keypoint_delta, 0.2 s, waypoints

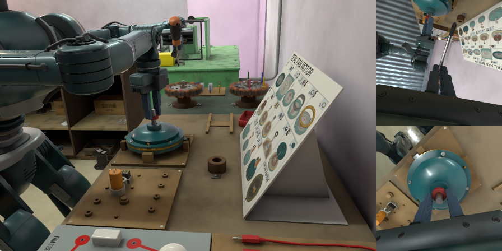R -115 277 822, 0 100 0, 55 0 84, 29. L -44 120 1054, -1 25 -97, 100 0 0, 5. Base. Camera 386, -2 36 93, 100 5 0

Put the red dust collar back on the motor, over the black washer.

R500515500503500505497500495 L500500500495500500505500500 B500500500
